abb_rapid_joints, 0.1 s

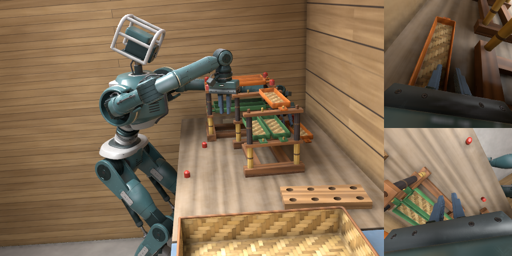R joints 113 29 -90 73 -73 106 -44, 521 -170 1041, 0 0 -100, -100 0 0, 18. L joints 78 41 -85 27 141 -74 -89, 651 363 822, 36 -69 -62, -89 -46 0, 28. Torso joints 275. Base. Camera 1064 -1577 1478, -42 85 -31, 90 42 -8
T_ROB_R: MoveAbsJ [113.1,29.2,-90.4,72.9,-73.3,106.1,-43.9], vmax, fine, tool0;
T_ROB_R: g_MoveTo 17.9;
T_ROB_L: MoveAbsJ [78.1,40.6,-85.2,26.6,141.1,-73.8,-89.1], vmax, fine, tool0;
T_ROB_L: g_MoveTo 28.5;
Set_torso [275.2];
Set_base [0.0,0.0,0.0];

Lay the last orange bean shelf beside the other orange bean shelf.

T_ROB_L: g_MoveTo 0.5;
Set_base [0.1,-0.2,0.0];
